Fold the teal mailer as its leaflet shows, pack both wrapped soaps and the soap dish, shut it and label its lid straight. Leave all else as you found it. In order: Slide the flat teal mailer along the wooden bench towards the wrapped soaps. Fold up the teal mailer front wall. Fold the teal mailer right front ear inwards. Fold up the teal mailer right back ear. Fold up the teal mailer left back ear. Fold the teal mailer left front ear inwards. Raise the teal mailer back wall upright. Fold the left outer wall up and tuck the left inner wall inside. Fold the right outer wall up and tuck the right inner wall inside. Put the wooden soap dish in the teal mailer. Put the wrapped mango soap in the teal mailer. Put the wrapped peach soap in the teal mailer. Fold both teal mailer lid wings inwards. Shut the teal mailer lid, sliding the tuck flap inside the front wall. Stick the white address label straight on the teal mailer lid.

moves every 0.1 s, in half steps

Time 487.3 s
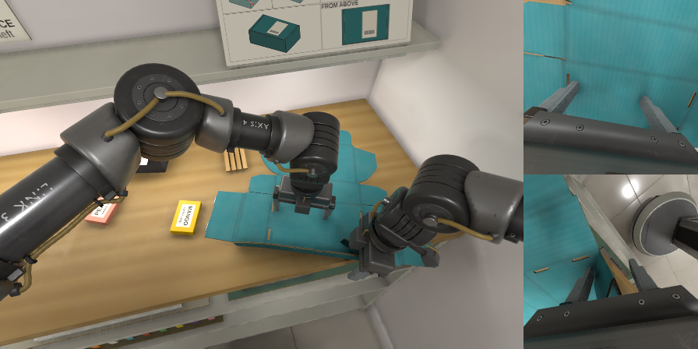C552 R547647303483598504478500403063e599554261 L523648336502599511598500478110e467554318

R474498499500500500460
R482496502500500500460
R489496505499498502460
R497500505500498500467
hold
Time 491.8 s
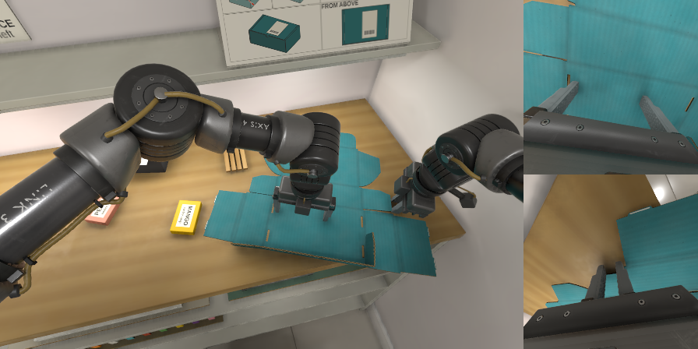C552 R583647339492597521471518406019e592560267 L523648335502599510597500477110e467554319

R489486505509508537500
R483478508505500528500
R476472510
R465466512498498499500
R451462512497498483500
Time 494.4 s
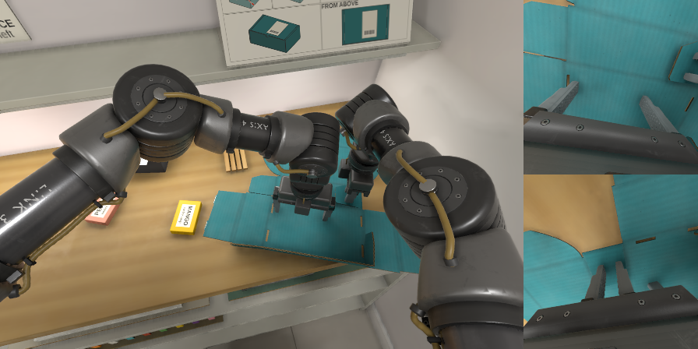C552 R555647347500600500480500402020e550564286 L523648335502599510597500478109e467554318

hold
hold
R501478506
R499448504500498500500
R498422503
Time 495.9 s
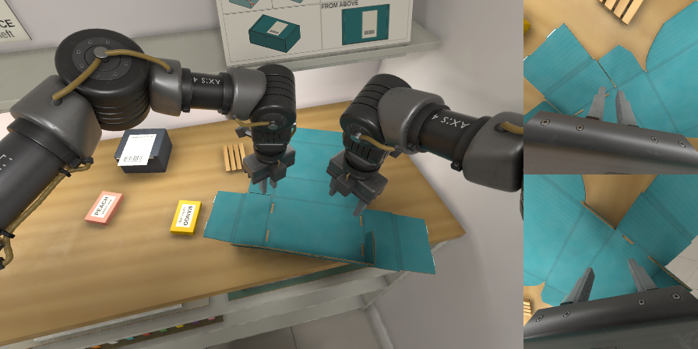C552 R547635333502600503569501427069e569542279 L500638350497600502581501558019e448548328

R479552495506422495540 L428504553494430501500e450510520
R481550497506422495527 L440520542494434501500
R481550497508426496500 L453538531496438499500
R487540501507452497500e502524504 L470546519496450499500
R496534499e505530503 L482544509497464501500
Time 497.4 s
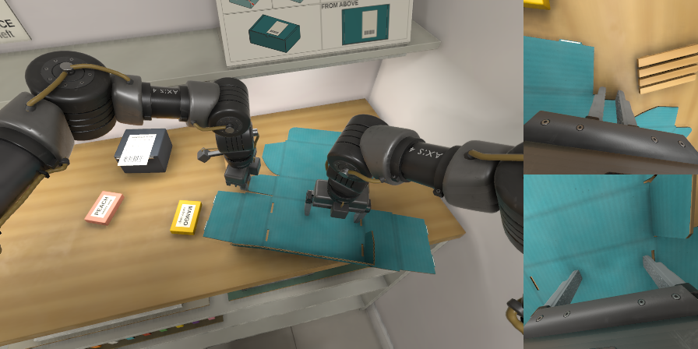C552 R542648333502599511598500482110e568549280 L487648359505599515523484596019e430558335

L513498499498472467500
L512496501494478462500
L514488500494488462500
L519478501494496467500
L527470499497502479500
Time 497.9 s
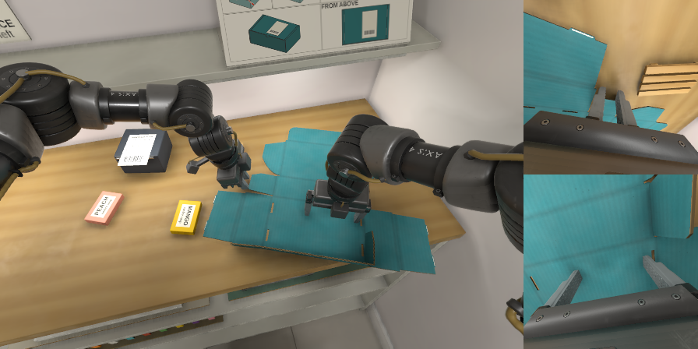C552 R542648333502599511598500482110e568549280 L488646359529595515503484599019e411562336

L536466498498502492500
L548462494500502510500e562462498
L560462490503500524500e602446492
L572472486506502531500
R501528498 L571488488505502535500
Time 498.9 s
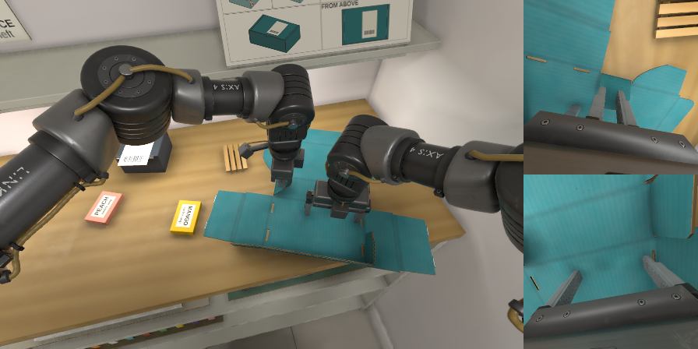C552 R542648333502599511598500481109e568548280 L513639353501600510514490599019e459553323

L528556509479510503500
L517540511487508501500
L512514508
L502480504
L499450502
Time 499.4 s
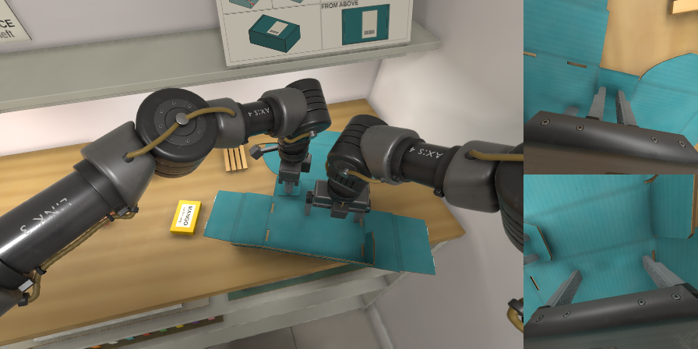C552 R542648333502599511598500481109e568548280 L517645354500600500519500598019e470560316

L496424499
L493418493500500500540e473424511
L489434480500500500540e459428518
L479460467498500499540e444442525
L467484441498500496532e419456537
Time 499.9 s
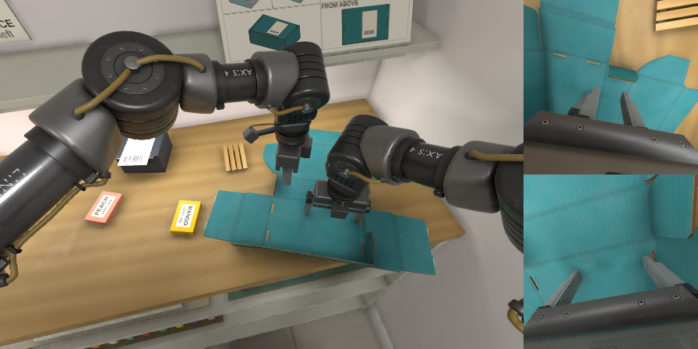C552 R542648333502599511598500481109e568548280 L514628349501600501519499598044e461544321

L456496419497500493500e403470543
L450502403496500492500e403484540
L448502399496500492500
L449502398497500493500
L449504398497500493500
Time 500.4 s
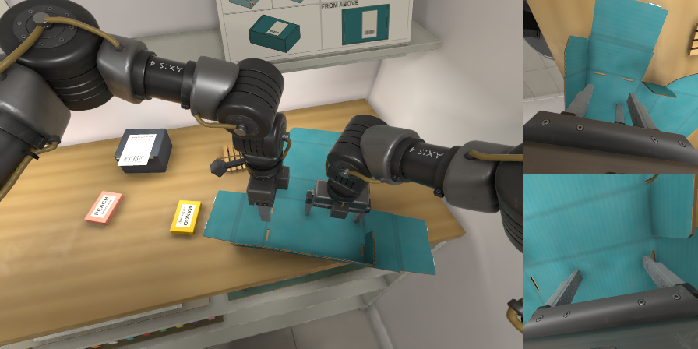C552 R542648333502599511598500481109e568549280 L501627325507600500519499598062e439540330

L449506398495500494500
L449506400495500494500e466502508
L452508410496500495500
L460514424496500495500
L468534444496500495500
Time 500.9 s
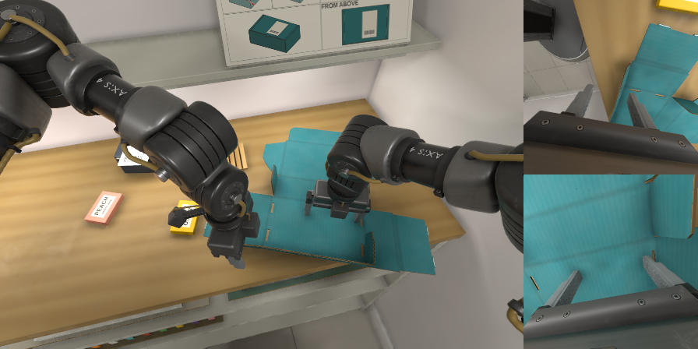C552 R542648333502599511598500481109e568549280 L489628301513599498519499598062e430541332

L476552464496500495500
L482568488498500496500
L485574504498500496500
L491568530
L498554552
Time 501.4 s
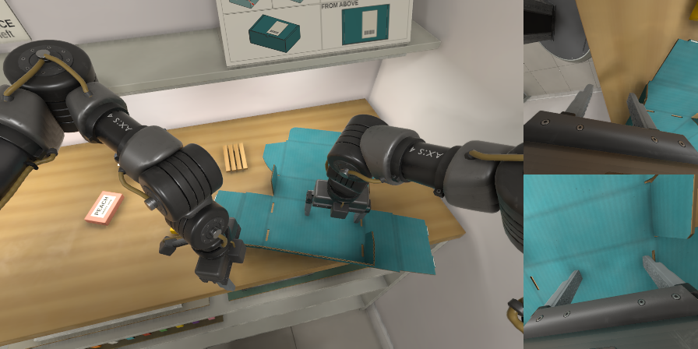C552 R542648333502599511598500481109e568548280 L484643298517599497519500598061e426555335

L513532567
L526514568
L543502561e510496500
L556500550e532492495
L565502532e549496492
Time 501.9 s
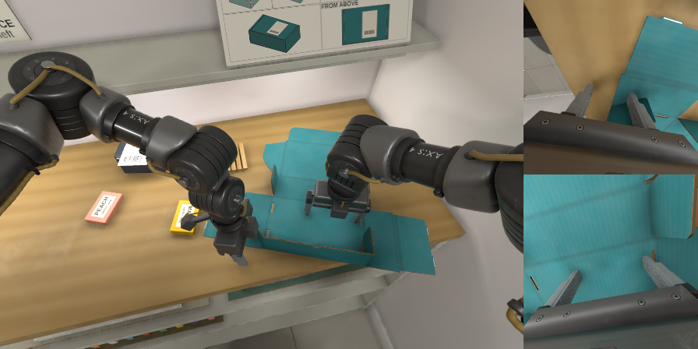C552 R542648333502599511598500481109e568549280 L491647312517599497519500598061e426558335

L569502516e558500489
L568502500e562498487
L563502489
L547502484
L535502485500500500460
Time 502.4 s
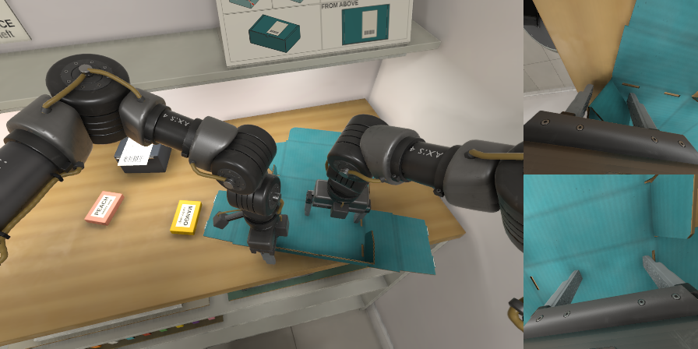C552 R542648333502599511598500481109e568548280 L506647312516599497519500598062e440558332

L524496492501500498460
L519496496500500500460
L512496501498500499460
L508500503498500499473
hold
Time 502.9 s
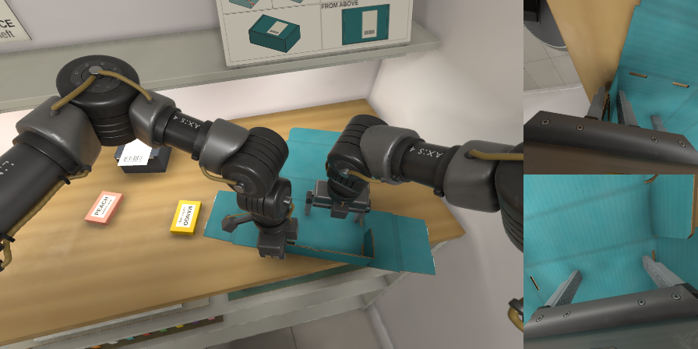C552 R542648333502599511598500481109e568548280 L510645310517598497519500598017e444558331

hold
L499502497499502502497
hold
hold
hold
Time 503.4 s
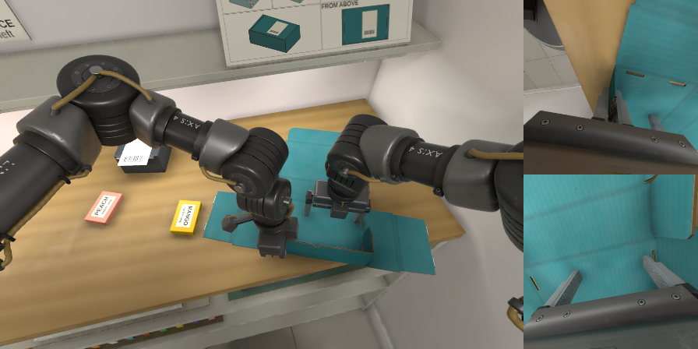C552 R542648333502599510598500482110e568548280 L510646311518598498518498598009e444558331

Le504486498
Le505472496
L499502497496502502511e509464494
L502502497e508474496
L505500496e507488497
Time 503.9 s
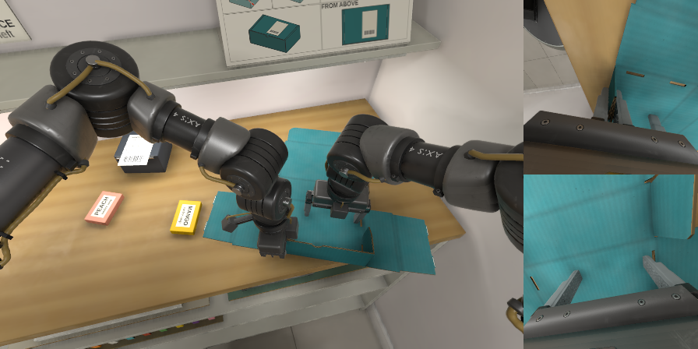C552 R542648333502599510598500482110e568548280 L510646310518598498518499598016e445552330

L513500499e513498495
L524502500e520498492
L548502496e540502484
L571502492e558506474
L576504488e565506469
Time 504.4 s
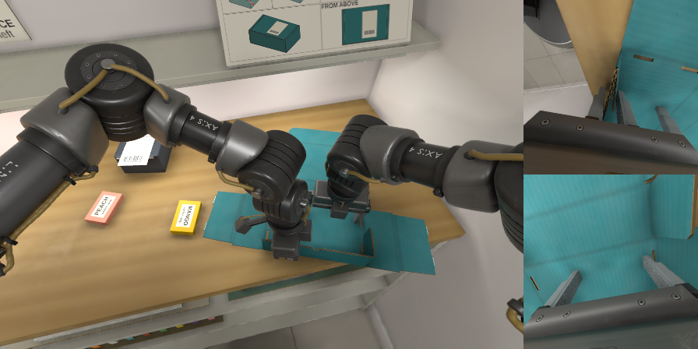C552 R542648333502599511598500482110e568548280 L518645308517599497519500598020e453552326

R503526499498502499460 L567504490500500500480e557500469
R507512500497516501500 L539504495e531502482
R510492500496536502500 Le512502493
R516462501495558504500 L503502502
R519430501494572505500
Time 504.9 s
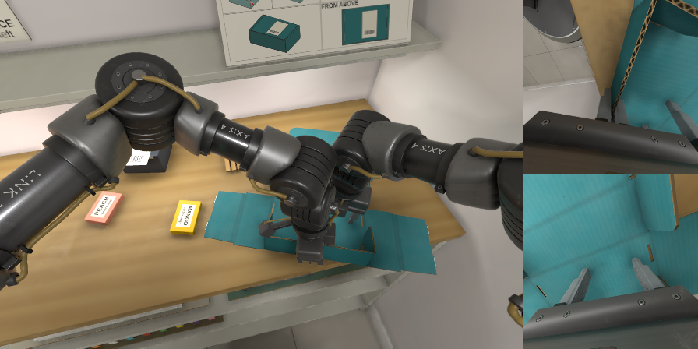C552 R543646333502600508593501462070e569548279 L528645307517599497519500598002e461553322

R520416499494578505500
R519420501494578505500
R527438511494576505500
R535458524494574505500 L499502502
R546480536493574507500e468502515 L499508502
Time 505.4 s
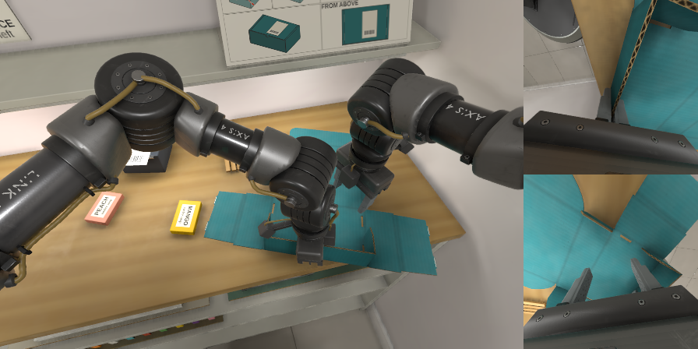C552 R550628335500600502549502413070e570542278 L527645307517599497519500598002e461553322

R554496549491576506500e448518523 L499516502
R556506553494574505500e431534531 L499518502
R553514550495570504500e420556533
R545524545496556502500e427564530
R531536536499536502500e450562517
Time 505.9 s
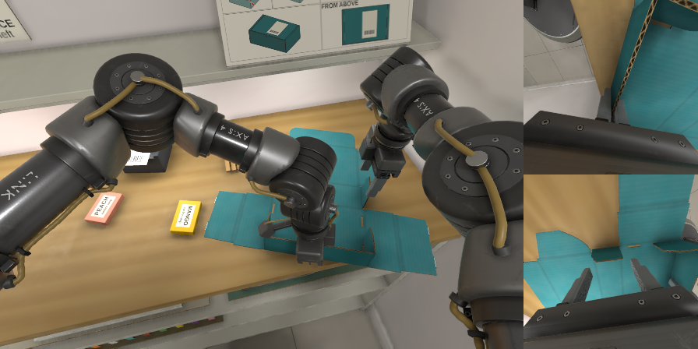C552 R562629346495600497489497401070e553552285 L527645307517599497519500598002e461553322

R518550520500516500500e484548506
R509556508500506500500e501538506
R502506504500500500500 L502502501
hold
hold
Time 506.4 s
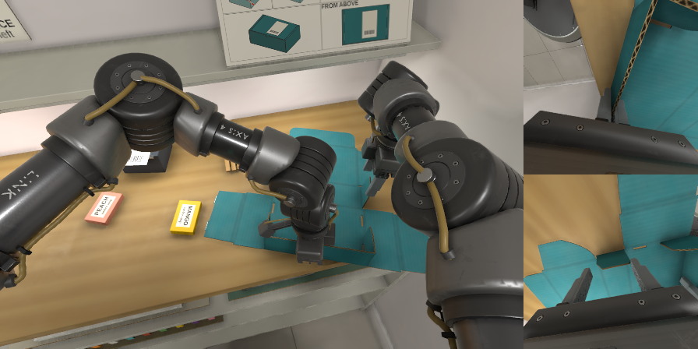C552 R564632348494600496483495402070e551556286 L528645307517598497518500598002e461553322

hold
hold
R504504493506504499506e537480491
R507498490510504500500e561470481 L500504500
R504506491508500498500e553484485 L500510500
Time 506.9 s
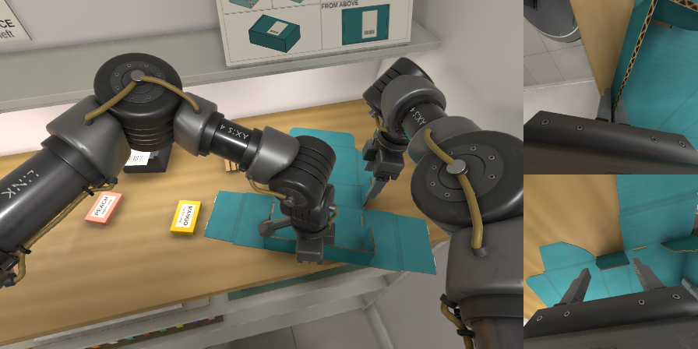C552 R564633347494600500482499402076e557553284 L528645307517598497519500598002e461553322

R501516498 L501518498
R499536502 L500520500
R499540502500500500494
R501522491494500501500
R499492480489500502500
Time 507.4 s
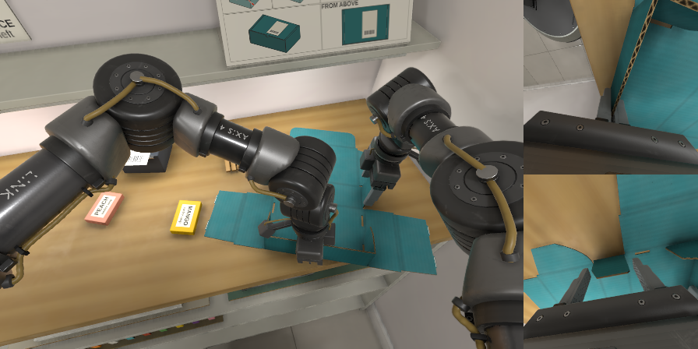C552 R564638345495600501482500402074e559556284 L528645307518598497519499598002e461553322

R495466465486500503500
R490458450483500503500e533448486
R492460434482500505500e550440476
R490472423482500505500e556444470
R487492419486502503500e571456463
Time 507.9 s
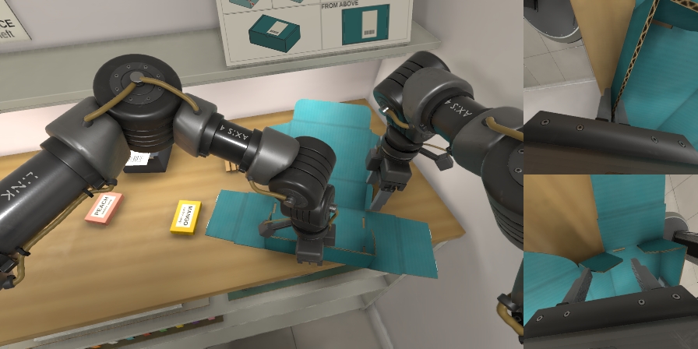C552 R562629334493599490483489402070e566545280 L528645306517598496520500598002e461553322

R488510422493500500500
R492528434506500499500
R495538451516500498500 L499518504
R499544470517500500500 L499512504
R500544486513500499500 L501506506
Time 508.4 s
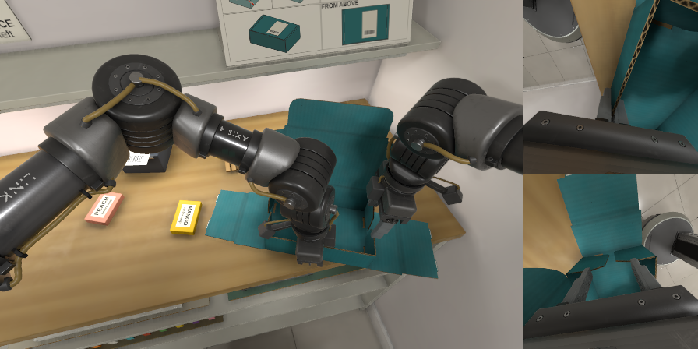C552 R560631319495600500482499402069e587541268 L528645306518598497520499598002e461553322

R507538497 L507504504
R514532505497500501500 L514504507499496502500
R526530508 L524504507
R533530508493498503500 L533504508499498502500
R533530505 L533504505499498502500
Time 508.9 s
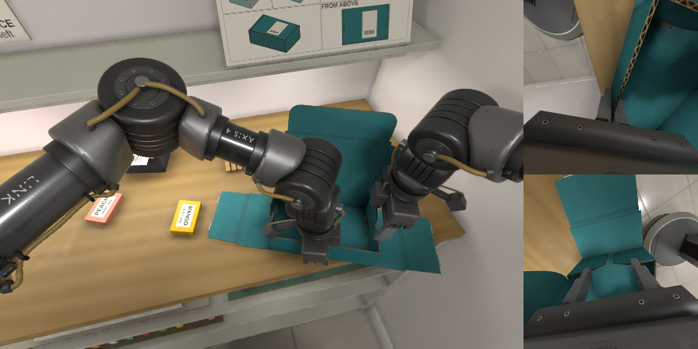C552 R562632320495600505484504401069e591542265 L531645307517598498517499599002e464554320

R528530502 L527504504
R517530500493500500500 L517504504
hold
hold
R502530497494500501497 L509506504497502501518
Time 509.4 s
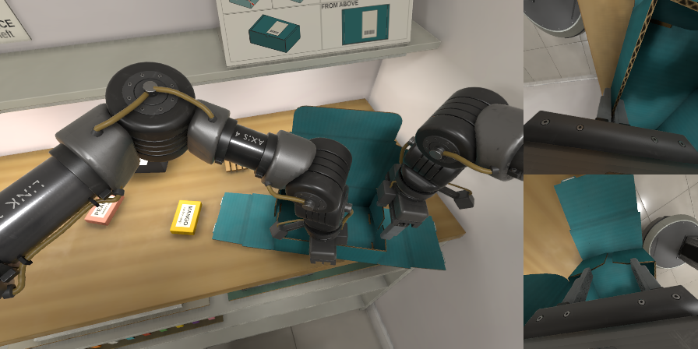C552 R565632321496600504484503401069e591542265 L533645307517598498516499599002e466554319

R501530496 L507502504
L498482503499502502500
L482454502501502503500
L470428501501502506500
L463418504498502506540e472432505
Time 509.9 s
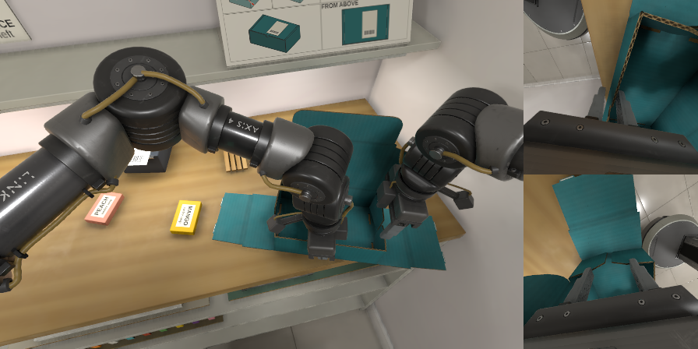C552 R565632320495600503484502401065e591542265 L530637307516599498517499599020e464548320

L460428509498504506540
L453448516498502506535
L439474526500502507500
L425490539
L413502547499502504500
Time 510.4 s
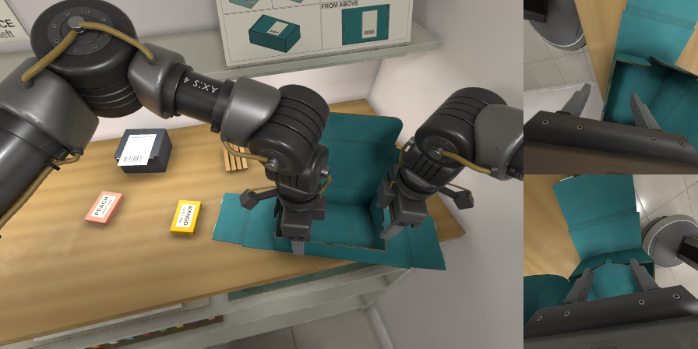C552 R565632320495600503484502401065e591542265 L516625311511599498519500598070e452538324

L408506551498502506500e419490530
L405510551500504507500
L405512551500502507500
L409524549500502507500
L409540549500502507500
